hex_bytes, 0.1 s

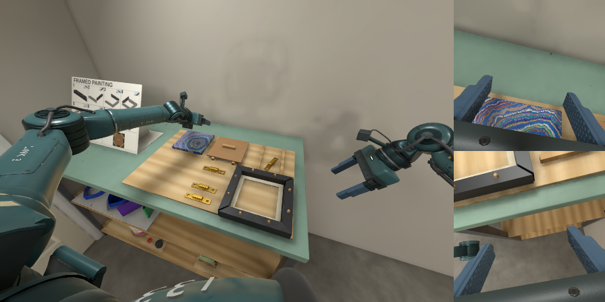R 340 372 321, -48 86 17, 33 0 94, 92. L -134 367 692, 28 59 76, 94 -1 -33, 90. Base. Camera 462, 0 62 78, 100 0 0

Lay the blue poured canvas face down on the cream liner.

8008008008008008002A97DF7E58C68008008002DC800800800
